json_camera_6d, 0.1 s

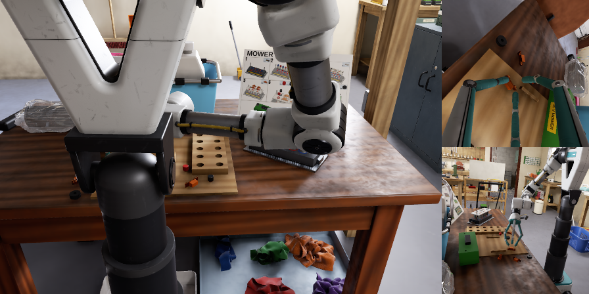R -312 58 1044, -68 52 51, -9 -75 65, 36, tips 0 -24 200, 21 12 199, -22 13 200. Base. Camera 596, 0 -88 -47
{"arm": {"position": [-0.312, 0.058, 1.044], "rotation": [-0.729, -0.400, -0.556, -0.086, -0.751, 0.654], "gripper": 0.036, "thumb": [0.000, -0.024, 0.200], "index": [0.021, 0.012, 0.199], "middle": [-0.022, 0.013, 0.200]}, "base": [0.000, 0.000, 0.000]}

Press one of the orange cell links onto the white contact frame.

{"arm": {"position": [-0.314, 0.067, 1.050], "rotation": [-0.729, -0.399, -0.556, -0.087, -0.752, 0.654], "gripper": 0.036, "thumb": [0.000, -0.024, 0.199], "index": [0.021, 0.012, 0.199], "middle": [-0.021, 0.012, 0.200]}, "base": [0.000, 0.000, 0.000]}
